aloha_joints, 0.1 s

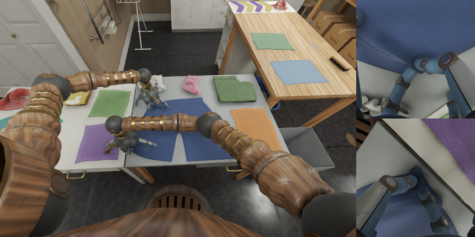R joints -17 52 -85 80 51 -88 88, 400 315 820, 0 0 -100, 99 13 0, 5, tips 0 -10 180, 146 0 157, 0 14 180, -146 0 158. L joints 40 74 -113 80 77 -66 43, 722 253 817, 0 0 -100, -100 4 0, 0, tips 0 11 175, 116 0 177, 0 -10 174, -115 0 177. Torso joints 442. Base. Head 5 58. Camera 105 9 1672, 52 4 -85, 9 -100 0
[0.707, 1.292, -1.966, 1.395, 1.342, -1.145, 0.751, 0.00, 0.000, 0.011, 0.175, 0.116, 0.000, 0.177, 0.000, -0.010, 0.174, -0.115, 0.000, 0.177, -0.292, 0.901, -1.479, 1.402, 0.893, -1.534, 1.544, 0.02, 0.000, -0.010, 0.180, 0.146, 0.000, 0.157, 0.000, 0.014, 0.180, -0.146, 0.000, 0.158, 0.442, 0.000, 0.000, 0.000, 0.087, 1.013]

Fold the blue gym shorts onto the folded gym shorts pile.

[0.706, 1.292, -1.967, 1.394, 1.342, -1.145, 0.751, 0.00, 0.000, -0.013, 0.158, 0.116, 0.000, 0.176, 0.000, 0.023, 0.147, -0.116, 0.000, 0.177, -0.293, 0.898, -1.482, 1.396, 0.892, -1.531, 1.542, 0.00, 0.000, 0.014, 0.163, 0.140, 0.000, 0.162, 0.000, -0.019, 0.155, -0.140, 0.000, 0.163, 0.442, 0.000, 0.000, 0.000, 0.085, 1.013]
